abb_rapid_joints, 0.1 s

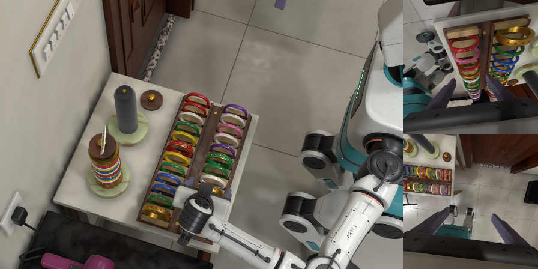R joints 150 13 -115 59 145 -113 45, 408 -109 397, 0 0 -100, 0 -100 0, 128. L joints 91 79 -84 88 127 -89 -77, 431 359 97, 2 -61 -79, 100 4 0, 91. Torso joints 216. Base. Camera 337 941 1531, 10 -45 -89, -94 -33 6
T_ROB_R: MoveAbsJ [150.2,12.6,-115.0,59.5,144.6,-113.3,45.1], vmax, fine, tool0;
T_ROB_R: g_MoveTo 128.0;
T_ROB_L: MoveAbsJ [90.9,78.9,-83.6,87.6,126.8,-89.4,-77.0], vmax, fine, tool0;
T_ROB_L: g_MoveTo 91.0;
Set_torso [216.0];
Set_base [0.0,0.0,0.0];

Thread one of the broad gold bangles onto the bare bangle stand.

T_ROB_L: MoveAbsJ [87.7,79.4,-84.5,88.0,126.6,-86.2,-79.5], vmax, fine, tool0;
Set_base [-0.2,0.0,0.0];
